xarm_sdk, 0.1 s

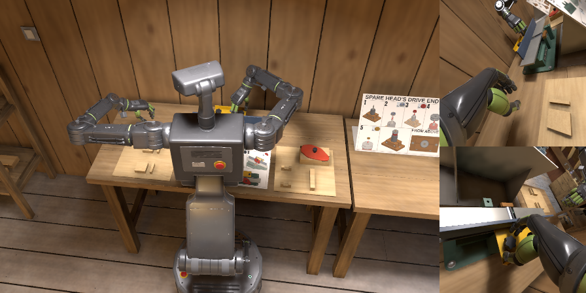R 490 -122 142, 3 -3 -100, -65 76 -4, 47, tips 15 16 124, 24 78 125, 6 78 125, -10 40 66, -21 39 60. L 402 352 168, 13 -23 -97, -48 84 -26, 24, tips 15 -27 124, 21 -66 126, 5 -66 125, -13 -67 121, -27 -68 110. Base. Camera -1079 -141 1501, 69 6 -72, 5 -100 -3
right.set_servo_cartesian([489.6, -122.3, 141.6, -177.5, 0.1, -139.1])
right.set_gripper_position(417)
right.move_thumb(14.8, 15.8, 124.3)
right.move_index(23.5, 77.8, 125.3)
right.move_middle(6.0, 77.9, 125.0)
right.move_ring(-9.8, 40.2, 65.9)
right.move_little(-21.5, 39.3, 59.7)
left.set_servo_cartesian([402.1, 352.0, 167.5, -164.9, -0.1, -150.2])
left.set_gripper_position(212)
left.move_thumb(15.2, -27.1, 123.8)
left.move_index(20.9, -66.2, 125.7)
left.move_middle(4.5, -65.8, 124.8)
left.move_ring(-12.7, -66.7, 121.3)
left.move_little(-27.3, -68.4, 109.5)
base.move(0.0, 0.0, 0.0)

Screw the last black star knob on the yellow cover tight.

right.set_servo_cartesian([489.8, -122.6, 138.4, -177.0, -0.1, -123.7])
right.set_gripper_position(416)
right.move_thumb(14.9, 15.3, 124.3)
right.move_index(23.5, 78.0, 125.3)
right.move_middle(6.0, 78.6, 124.8)
right.move_ring(-9.8, 39.6, 65.3)
right.move_little(-21.0, 39.3, 59.2)
left.set_servo_cartesian([401.9, 351.9, 167.7, -164.9, -0.1, -150.2])
left.set_gripper_position(215)
left.move_thumb(15.2, -27.2, 123.8)
left.move_middle(4.5, -65.9, 124.8)
left.move_ring(-12.8, -66.3, 121.2)
left.move_little(-27.4, -68.5, 109.5)
